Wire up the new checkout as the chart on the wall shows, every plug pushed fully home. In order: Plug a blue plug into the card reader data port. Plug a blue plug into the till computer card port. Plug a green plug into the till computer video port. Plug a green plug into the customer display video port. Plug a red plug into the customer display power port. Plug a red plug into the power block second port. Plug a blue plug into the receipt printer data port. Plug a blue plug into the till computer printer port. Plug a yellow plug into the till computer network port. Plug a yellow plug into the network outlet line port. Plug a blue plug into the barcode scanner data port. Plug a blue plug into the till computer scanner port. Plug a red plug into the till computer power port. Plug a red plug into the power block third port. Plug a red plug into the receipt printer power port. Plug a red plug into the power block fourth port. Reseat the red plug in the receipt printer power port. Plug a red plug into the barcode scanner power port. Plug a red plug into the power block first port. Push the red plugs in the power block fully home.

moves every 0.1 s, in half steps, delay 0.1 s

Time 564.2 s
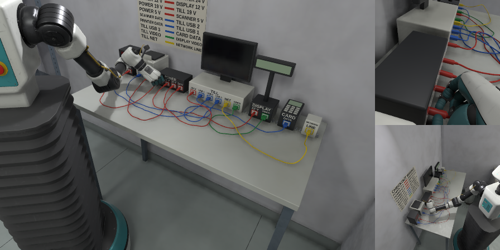C536 R469671580528589536579500439000t516535606i519555608m507545563r490543556l478542551e419627500

R497496495t502505498i501495498
Rt499499500i500501500
Rt499497501i500503500
Rt499495501i499505500
Rt500492500i498509499m500499505r500500503l501498504
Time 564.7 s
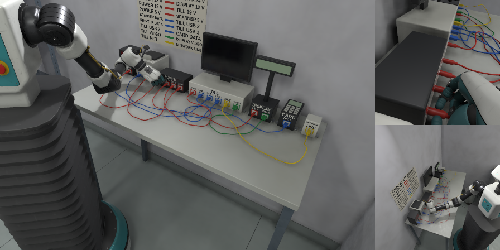C536 R469671580529589536579500439004t516533607i519558608m507545563r490543556l478542551e419628499

Rt501495499i499507499m500499506r500499504l500499503
Rt502500499m500500506r500498507l501498506
Rt501503500m500500506l500499503
Rm500499505r500501503l500500503
R499494496t500501500r500500502l500500502
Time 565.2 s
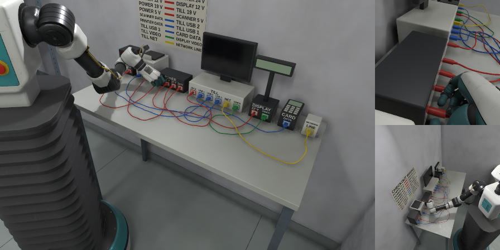C536 R468671580528589536579500439010t517529607i518564607m507544573r490541563l478539557e419628499

R495478491i499502501
R494460487
R497442471503496505500i500500501r500499501l501500501
R504438452507494507500i500499500m500500501
R519464436512490512500
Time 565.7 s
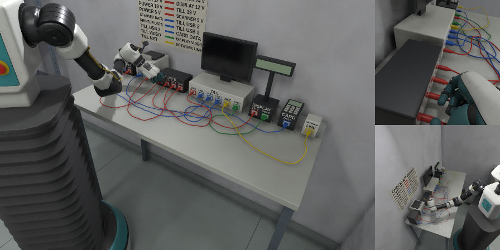C536 R468661575525589539580503440010t517529606i517565608m507543574r490540565l479539559e424631492

R528498434513486517500
R520510455
R505502481503496505500
hold
hold
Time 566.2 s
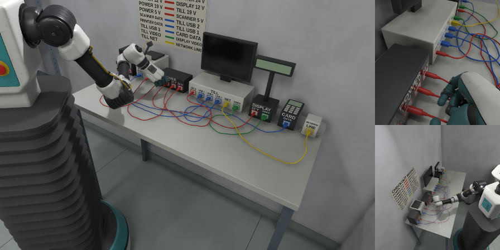C536 R472661566516587546583513446010t517529606i517565608m507543574r490540566l479539559e436632479

hold
hold
R510518512
R519538522
R517540521
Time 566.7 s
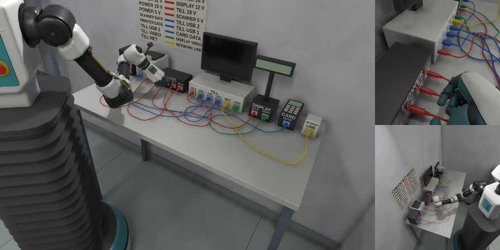C536 R474665568516588546583513446010t517529606i517565608m507543574r490540566l479539559e435632481

R508526514
R501518506
R500516502
R500510500
hold
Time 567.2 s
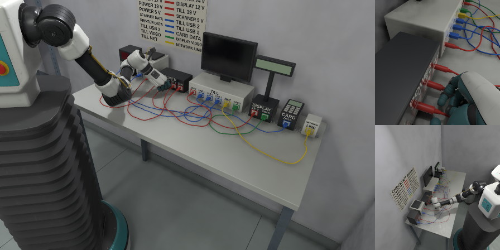C536 R475671570516587546583513446009t517529606i518564608m507543574r490540566l479539559e433632483

hold
Rt500505500i500495500
hold
Ri500495500
Ri500495500
Rt500501500i500495500
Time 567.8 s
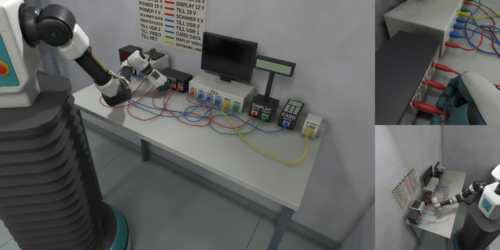C536 R475672570516587546583513446002t517534606i518559608m507543574r490540566l479539559e433632483

Rt500502500i500495500
Rt501503500i501495500
Rt500503500i500499500
Rt500501498i500498498
Rt501505497i501493496m500500497r500501498l500500498
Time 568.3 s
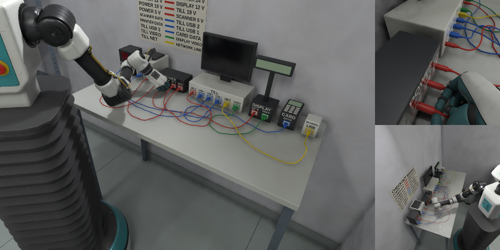C536 R475672570516587546583513446000t517536607i519555609m507543574r490540566l479539559e433632483

Rt501509495i502489494r500500497
Rm500500497l500500497
Rt501510495m500500497r500500497
Rm500500497r500500497l501501498
Rm500500497r500500497l501501498
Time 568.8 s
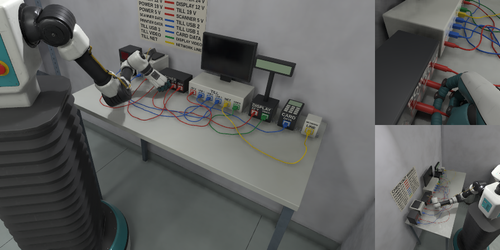C536 R475672570516588545583513446000t518537606i522553609m507543569r491540561l479540556e433632482

Rm500500497r500500497l500501498
hold
R499494506m500500497r499501498l500500498
R499494508
R500492510m500501498r500501498l500501498
R502492513
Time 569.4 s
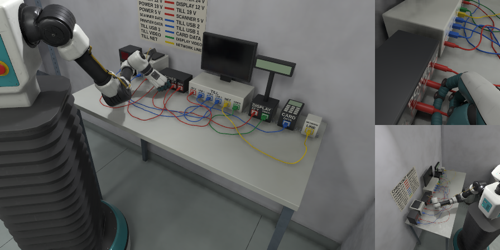C536 R475672570516588545583513445000t518537606i522553609m507543565r490541558l479541552e433632483

R501492514
R503494515m500501499r499502499
hold
R503492515
hold
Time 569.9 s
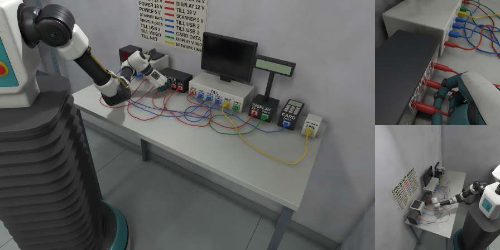C536 R475672570516588545583513445000t518537605i522553608m507545563r490543556l478542551e433631484

hold
R501494506
R498496498
R497496495t501505498i498494496m500499502r500499502l500499501
Rt500498500i497503498m500500506r500499504l501497503
Rt500493502i497510499m500498508r501497507l501498507
Rt500492501i498511500m500499508r500498507
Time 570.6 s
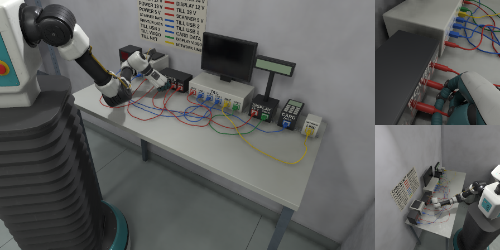C536 R475672570516587546583513446000t518536606i520554608m507544566r490542558l478540553e433632482

Ri498510501l500500504
Rt500498500i498507501r500500502
R500500498i498506501r500500502l500500501
hold
hold
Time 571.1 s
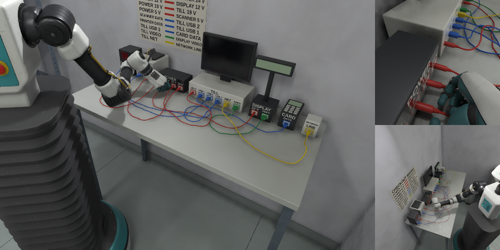C536 R475672570516587546583513446010t518529607i517566607m507543574r490540565l478539559e433632482

R500496498i499502501
R497480493
R496462489t500500499i500501500
R498440477498500498500t500503499i501497499r500501499
R506434467497500495500t500507497i501493497m500500497r500500497l500500498
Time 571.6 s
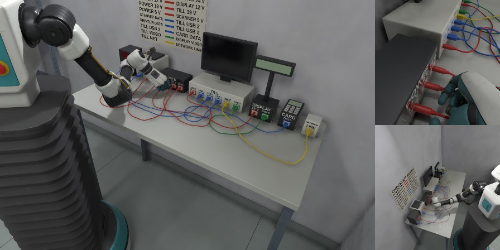C536 R475669569516587546583513446011t518529607i517568608m507543574r490540566l478539559e434632481

R525456460495500491500t501509496i502491496r500500497l501500497
R540490460494500491500t500498500i500500501m499500501r500500501l500500501
R531504473495500493500t500499501i500499501m500500501r500501500l500500501
Rt499495503i499501502m500500502r500500502l500500502
Ri499501501m500500502
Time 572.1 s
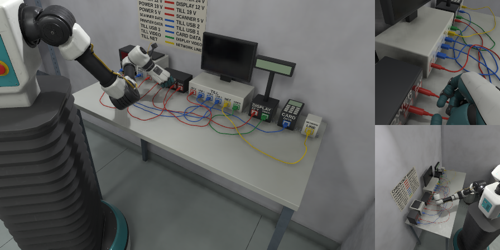C536 R481662560522588542584505446004t518534605i518561607m506543573r490540565l478539559e443629474

hold
hold
hold
R508520510
R517540519
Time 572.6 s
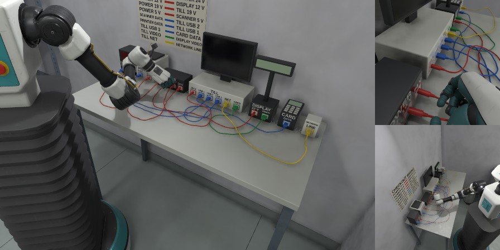C536 R481661560522588542584505446007t517531606i518563608m506543575r490540566l479539559e443630474

R515540519
R506526511
R501518504
R502516502
R500510502
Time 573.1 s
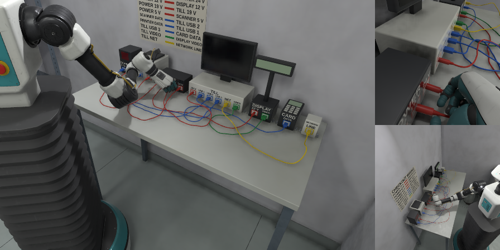C536 R484670564522588542584505446007t517531607i518563608m506543575r490540566l479539559e440630478

hold
hold
Rt500505500i500495500
hold
Ri501495500
